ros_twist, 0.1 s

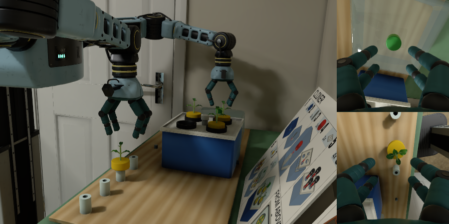R 331 -122 1002, 1 1 -100, -98 17 -1, 56, tips 19 -36 131, 19 36 131, -19 36 131, -19 -36 131. L 566 308 1007, 0 -1 -100, 100 9 0, 49, tips 18 32 131, 19 -33 131, -19 -33 131, -19 33 131. Base. Camera 554 -832 1219, -16 96 -22, 99 17 3

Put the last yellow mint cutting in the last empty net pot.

right_twist: {linear: {x: -0.009, y: -0.010, z: -0.065}, angular: {x: 0.00, y: 0.00, z: 0.00}}
right_gripper: {position: 0.056}
right_thumb: {thumb_x: 0.000, thumb_y: 0.000, thumb_z: 0.000}
right_index: {index_x: 0.000, index_y: 0.000, index_z: 0.000}
right_middle: {middle_x: 0.000, middle_y: 0.000, middle_z: 0.000}
right_ring: {ring_x: 0.000, ring_y: 0.000, ring_z: 0.000}
left_twist: {linear: {x: 0.000, y: 0.000, z: 0.000}, angular: {x: 0.00, y: 0.00, z: 0.00}}
left_gripper: {position: 0.049}
left_thumb: {thumb_x: 0.000, thumb_y: 0.000, thumb_z: 0.000}
left_index: {index_x: 0.000, index_y: 0.000, index_z: 0.000}
left_middle: {middle_x: 0.000, middle_y: 0.000, middle_z: 0.000}
left_ring: {ring_x: 0.000, ring_y: 0.000, ring_z: 0.000}
cmd_vel: {linear: {x: 0.000, y: 0.000}, angular: {z: 0.00}}
